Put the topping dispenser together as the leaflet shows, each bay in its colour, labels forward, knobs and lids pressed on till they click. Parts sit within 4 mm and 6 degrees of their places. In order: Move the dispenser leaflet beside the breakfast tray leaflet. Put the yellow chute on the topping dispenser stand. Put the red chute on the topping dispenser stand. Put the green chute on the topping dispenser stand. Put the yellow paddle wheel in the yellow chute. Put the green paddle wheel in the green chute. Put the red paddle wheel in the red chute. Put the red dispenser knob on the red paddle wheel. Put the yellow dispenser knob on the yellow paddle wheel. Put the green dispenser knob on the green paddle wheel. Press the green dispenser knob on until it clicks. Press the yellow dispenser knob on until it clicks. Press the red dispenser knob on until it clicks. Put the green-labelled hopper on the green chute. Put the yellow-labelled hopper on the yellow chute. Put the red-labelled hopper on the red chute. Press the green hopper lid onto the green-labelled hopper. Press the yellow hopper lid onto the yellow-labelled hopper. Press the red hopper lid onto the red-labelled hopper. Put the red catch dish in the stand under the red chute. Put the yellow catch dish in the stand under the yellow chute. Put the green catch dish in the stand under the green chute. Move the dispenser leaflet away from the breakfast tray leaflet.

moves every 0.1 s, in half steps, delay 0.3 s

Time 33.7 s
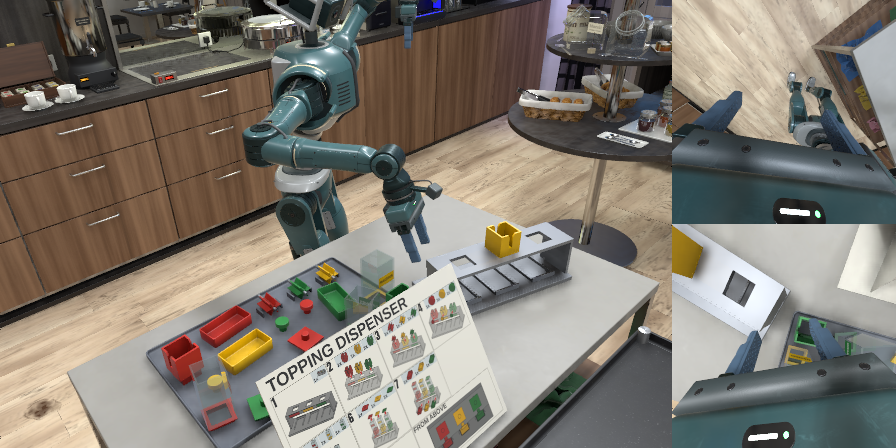C530 R535665498531594486458500409068e450614538 L558603728501600500481500402110e523577788

R373510455498556498500
R371510456498558498500
R371512456498558500500e456508534
R372510458496556500500e464512531
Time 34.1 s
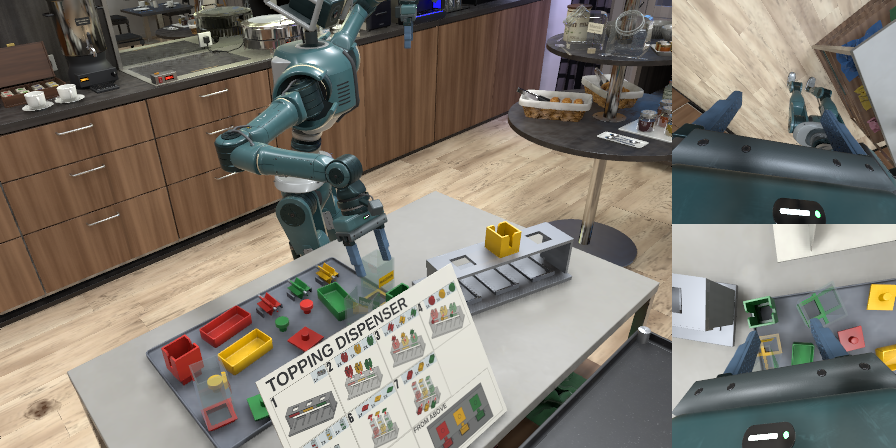C530 R509668488524593473425500433071e433619545 L558603728501600500481500402110e523577788

R372510458496556500500
R372510458496556499500
R372510458496556500500e482500516
R370512460496556500500e489504509
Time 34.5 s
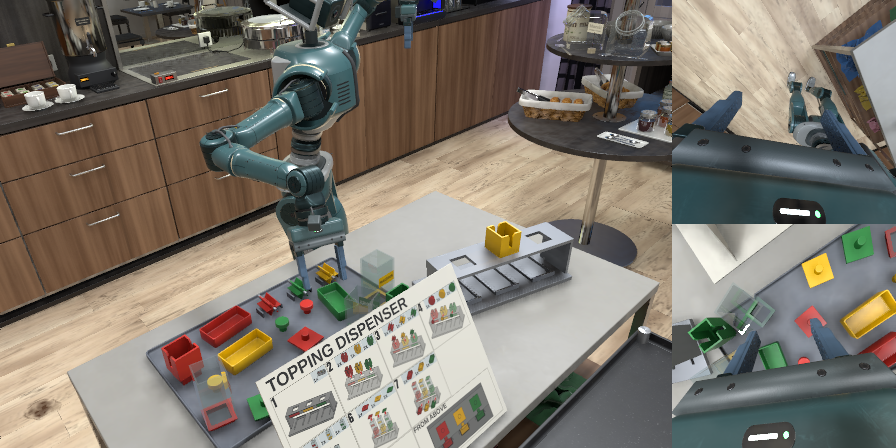C530 R483670479512592463405500469071e423621552 L558603728501600500481500402110e523577788

R370512460496556502500e497506504
R370510462496556502500e502502500
R372510464496556502500e511502491
R374510463496556502500
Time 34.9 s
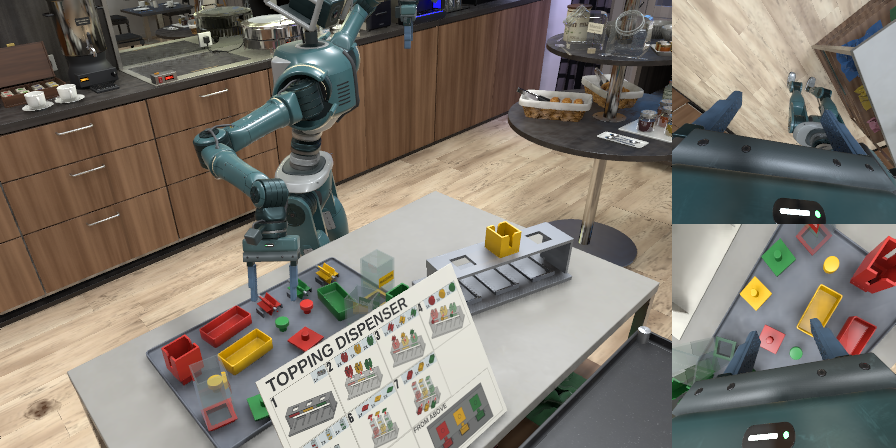C530 R456672470496591459400500509071e419621556 L558603728501600500481500402110e523577788

R383510466496552502500
R397510469496546502500
R420514476498534502500
R448524484498522502500
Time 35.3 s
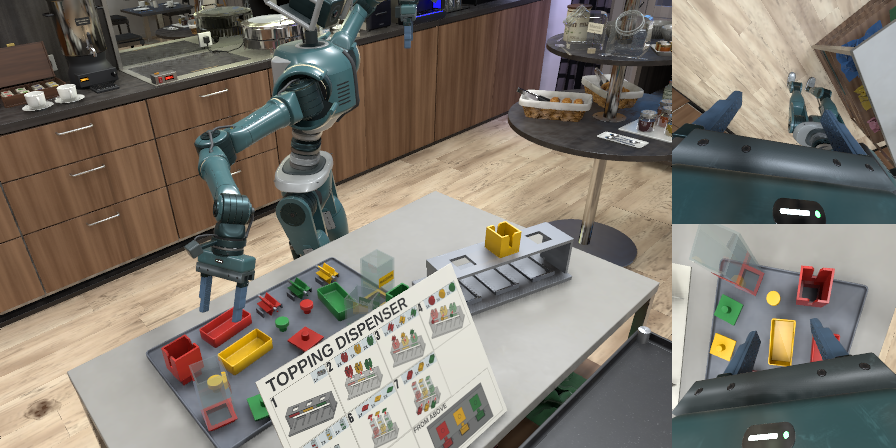C530 R429675461479590463412500548071e421622555 L558603728501600500481500402110e523577788

R473528491498512502500
R489524495
R498516498500502500500
R502510500
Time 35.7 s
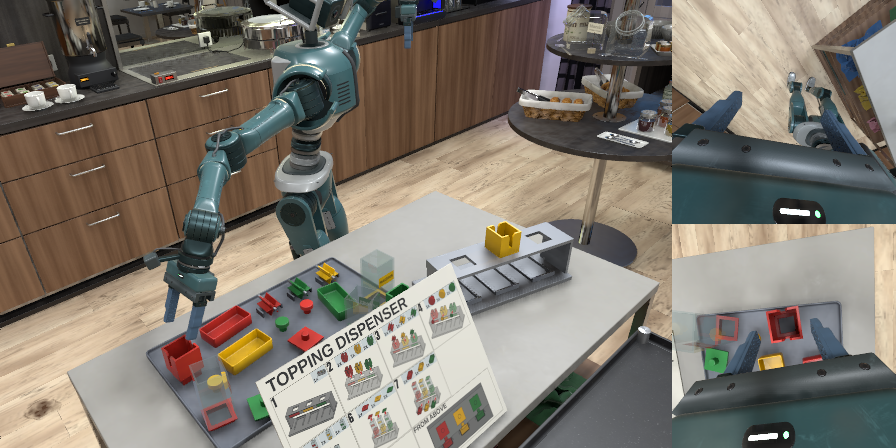C530 R412678456469590468428500569071e429621548 L558603728501600500481500402110e523577788

R502506498
hold
hold
hold
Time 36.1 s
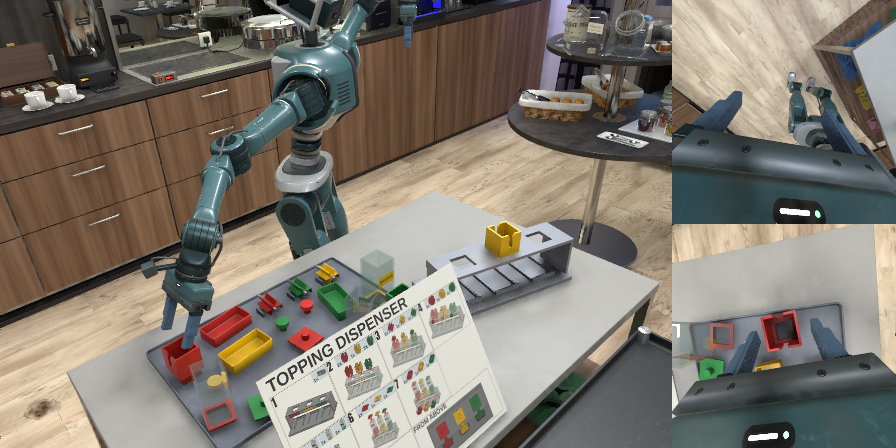C530 R410682456468590469430500571071e431623547 L558603728501600500481500402110e523577788

R501512496
R503524492498498502500
R503534492
R501536496
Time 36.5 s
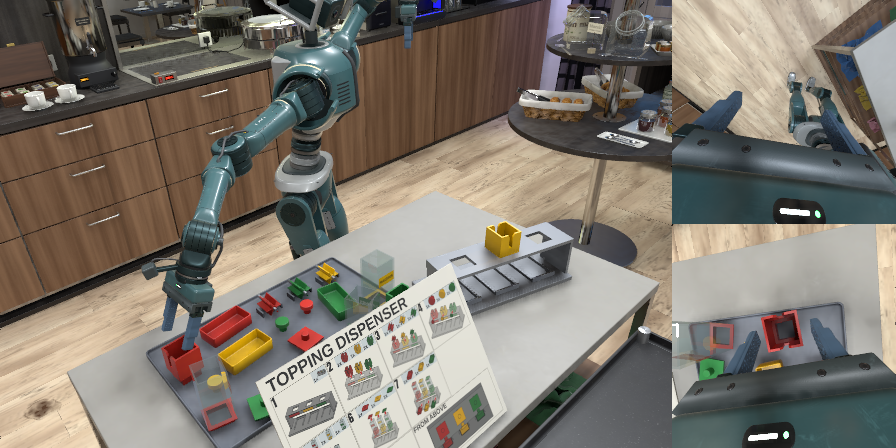C530 R410682455468590469430500571071e431623547 L558603728501600500481500402110e523577788

R502532498
R502524500
R500518500
R498512500
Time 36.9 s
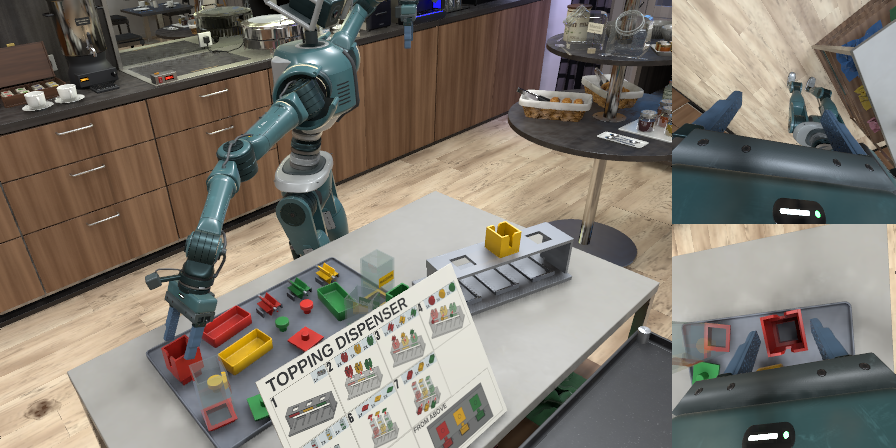C530 R411688454467589468429500571071e435626545 L558603728501600500481500402110e523577788

hold
R500502500
hold
R500500500500500500495
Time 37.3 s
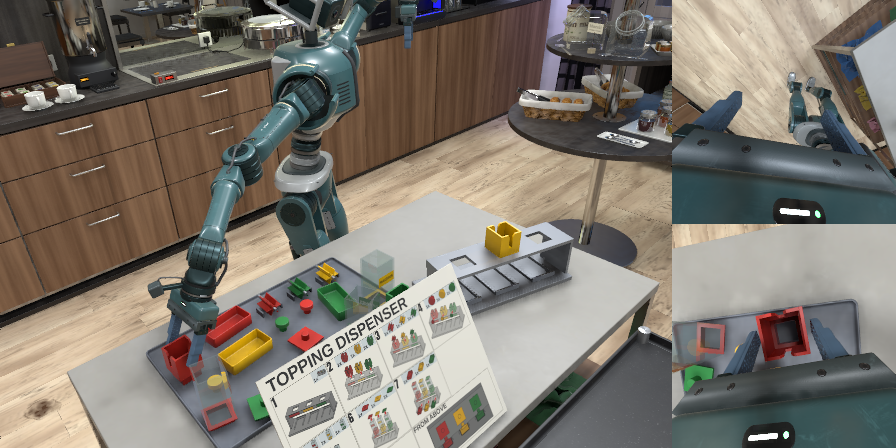C530 R411693454468589468429500571071e438628544 L558603728501600500481500402110e523577788

hold
R500500500500500500495
R500500500500500500495
R500500500500500500495
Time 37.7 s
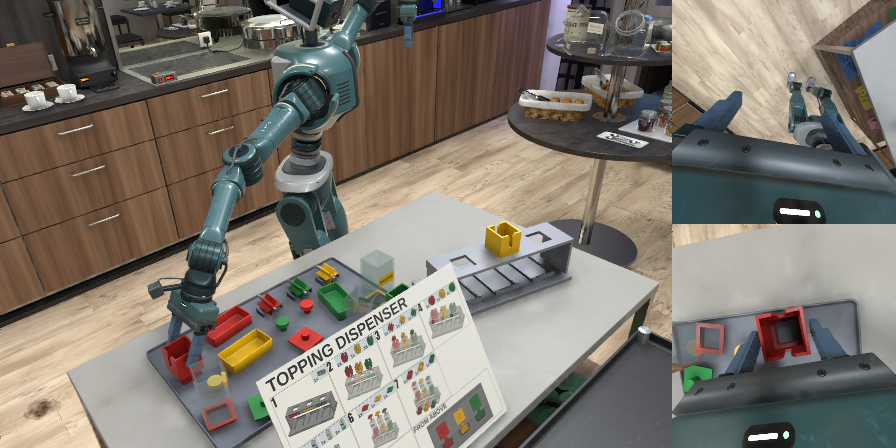C530 R411693454468589468429500571066e438628544 L558603728501600500481500402110e523577788

R500500500500500500495
R500500500500500500495
R500500500500500500495
hold
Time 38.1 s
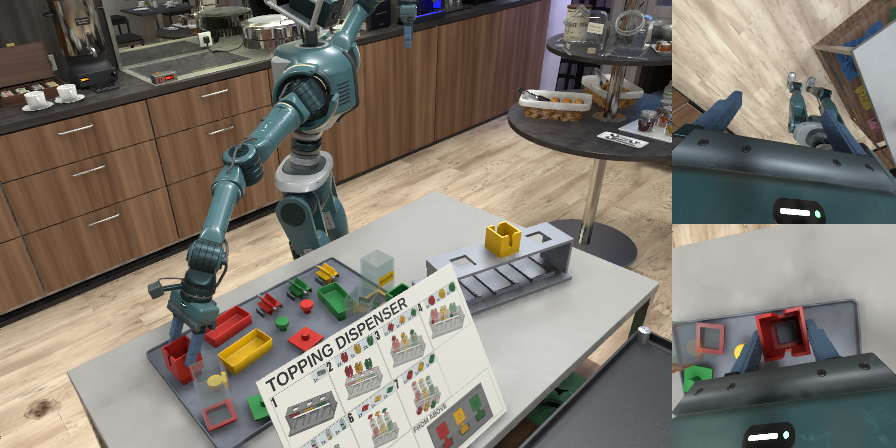C530 R411693454468589468429500571056e438628544 L558603728501600500481500402110e523577788

R500500500500500500495
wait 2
R502478500
R506454501
R519436506500498500500e458476521
R536432514500494500500
R565438522500488500500
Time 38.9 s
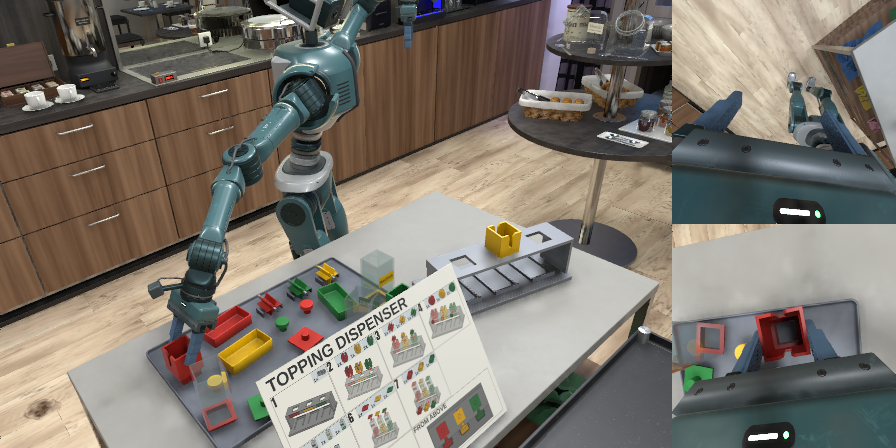C530 R411692454468589468429500571055e437627545 L558603728501600500481500402110e523577788

R590448529500484500500
R609456535500482498500
R616458538500480498500e480492515
R618460540500480500500e491498507
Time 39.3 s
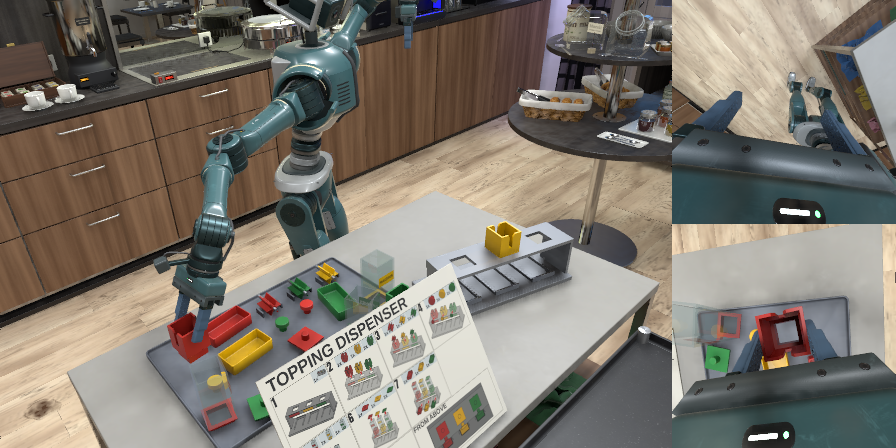C530 R418678457469589466426500567055e427622549 L558603728501600500481500402110e523577788

R618460540502480500500
R620462539502480500500
R620462539502480498500e516494486
R620460539500480498500e520496483
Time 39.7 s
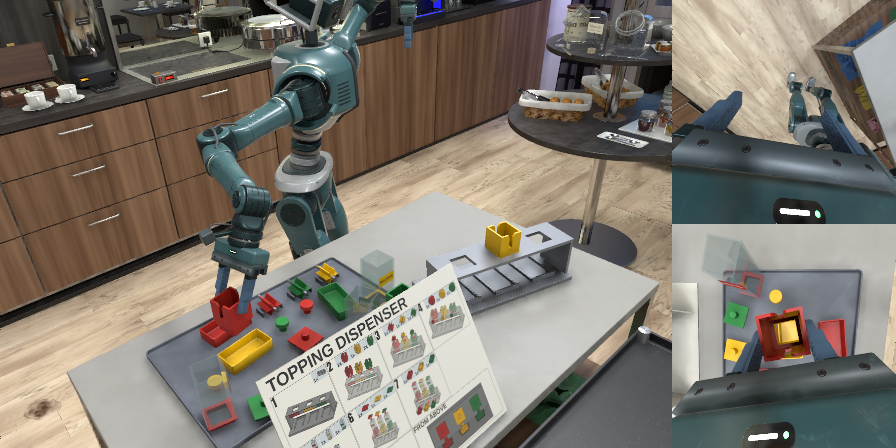C530 R441669465474589462418500557055e422619553 L558603728501600500481500402110e523577788

R620458539500480498500e529492476
R618460540502480500500e535492473
R618460540502480500500e546494468
R616462540500480500500
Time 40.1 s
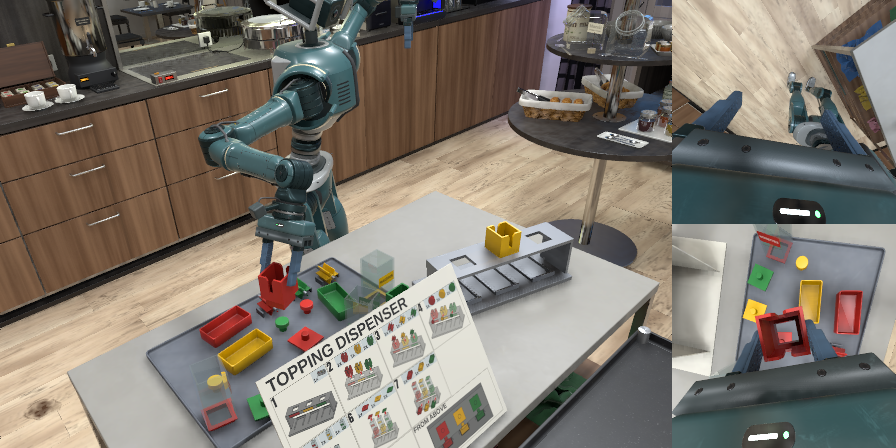C530 R465660473480589459410500545055e425617551 L558603728501600500481500402110e523577788

R618460540500480500500
R618464542500480500500
R620468541500480500500
R620476541500480500500
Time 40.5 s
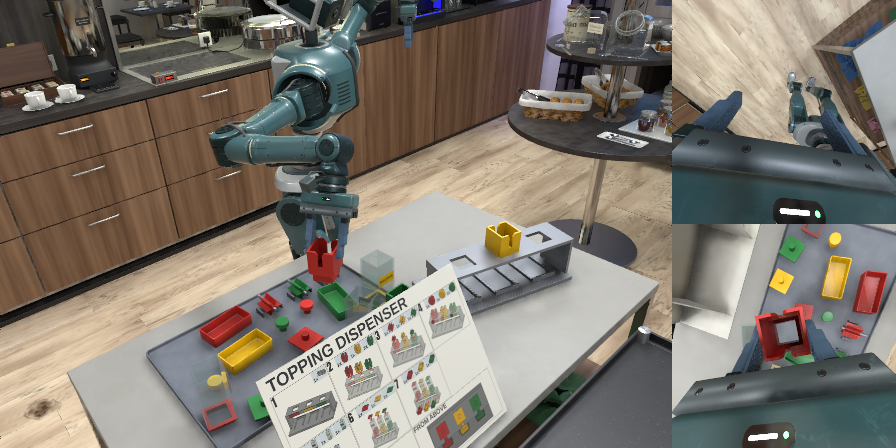C530 R489652482486589457405500531055e433615545 L558603728501600500481500402110e523577788

R622482541500480500500
R620490543500480500500
R623494545500480498500
R622498543500480498500
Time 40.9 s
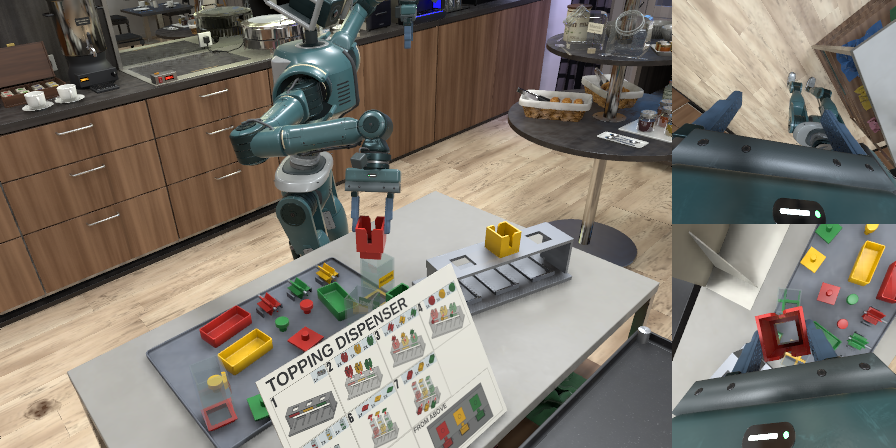C530 R514645491492589455401500517055e448612538 L558603728501600500481500402110e523577788

R624498543500478500500
R624500543500478500500
R622500543500478500500e596484508
R623500545500480498500
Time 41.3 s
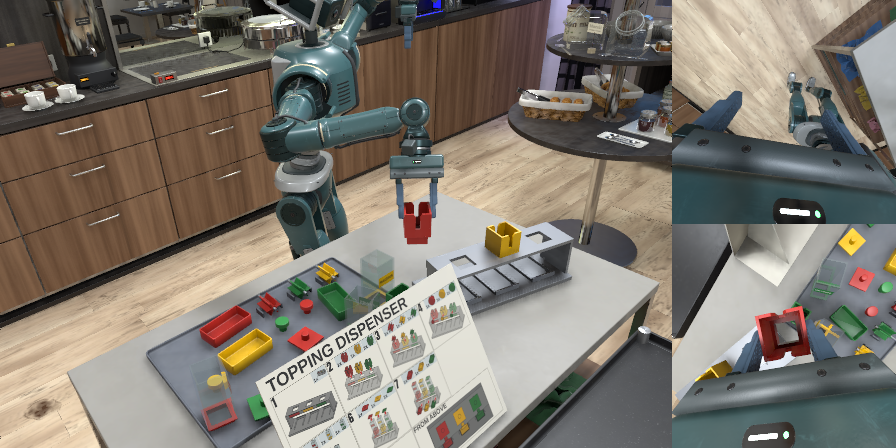C530 R539644501499589454400500503055e466609534 L558603728501600500481500402110e523577788

R622496543500480498500
R623500545500478500500
R622500543500478500500
R623500545500480498500
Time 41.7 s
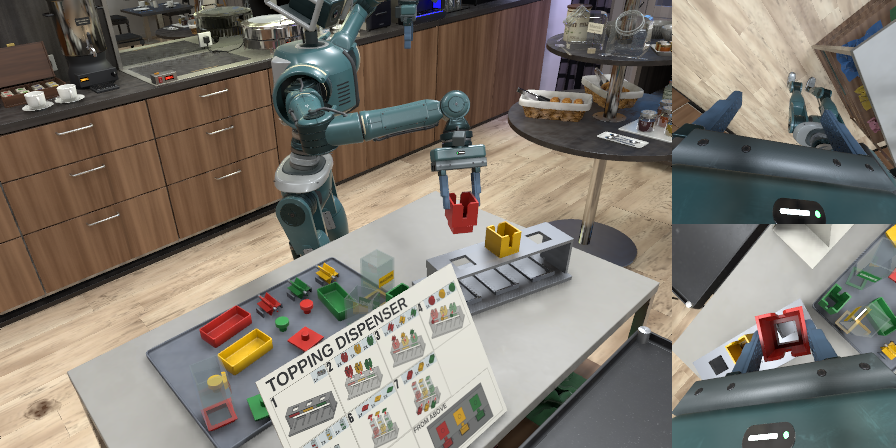C530 R564644510505589455401500488055e487607536 L558603728501600500481500402110e523577788

R621502545500480498500
R616514544500480500500
R605530537498480500500
R580552528498486498500
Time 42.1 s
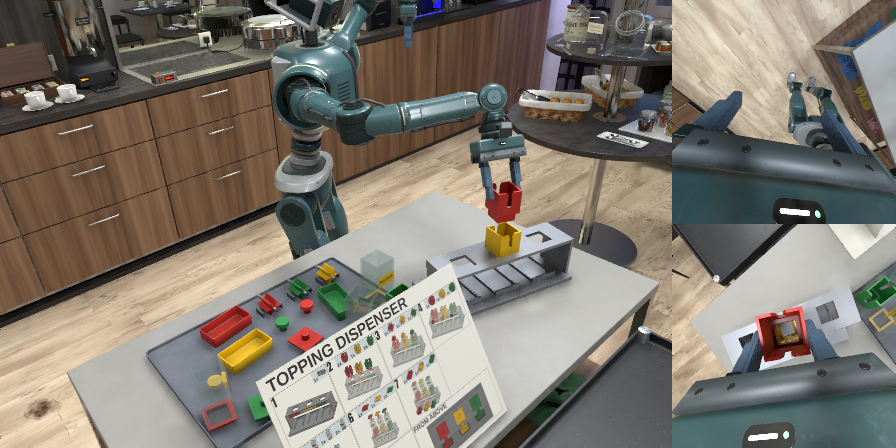C530 R590644519512589456404500473055e509605544 L558603728501600500481500402110e523577788

R550566516500490498500
R523566505
R508552501
R500534500
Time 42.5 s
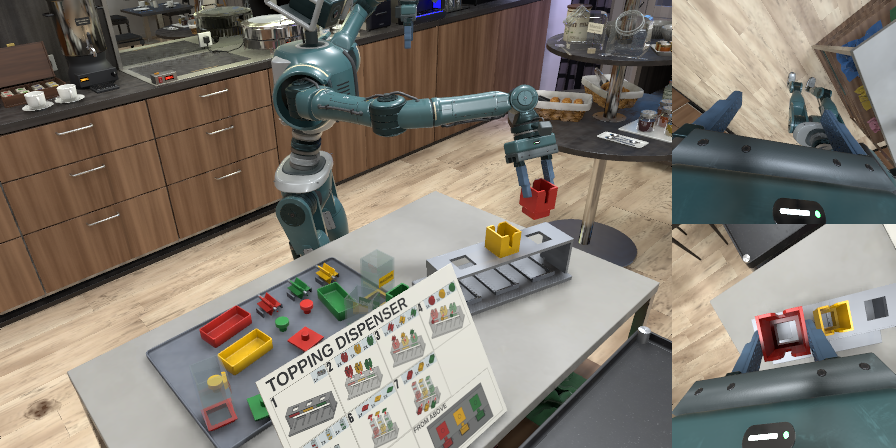C530 R611650528517589458408500461055e527607557 L558603728501600500481500402110e523577788

R498522500
R498512498
R500508500
R500504500
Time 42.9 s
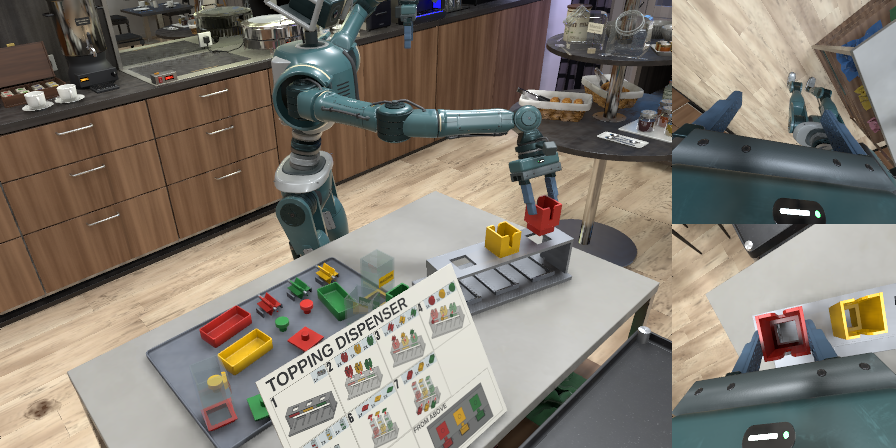C530 R615661529519589459409500459055e529612559 L558603728501600500481500402110e523577788

hold
R500500500
hold
hold
